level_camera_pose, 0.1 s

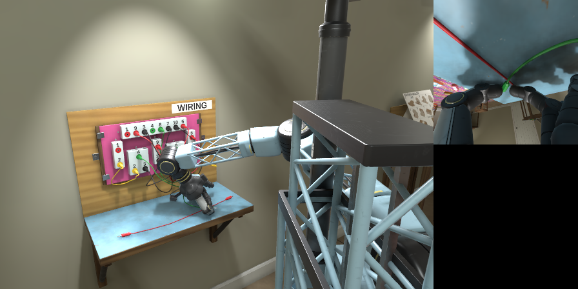R -31 593 1074, 53 82 21, -15 -15 98, 12, tips 0 -18 157, 30 125 157, 0 17 160, -30 123 159. Base. Camera 1342, 0 29 96, 100 1 0
R492648519553582521485485598012t500500500i500500500m500500500r500500500 B500500500

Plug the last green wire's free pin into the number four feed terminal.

R492648519553582521485485598005t500502501m500495500r500502498
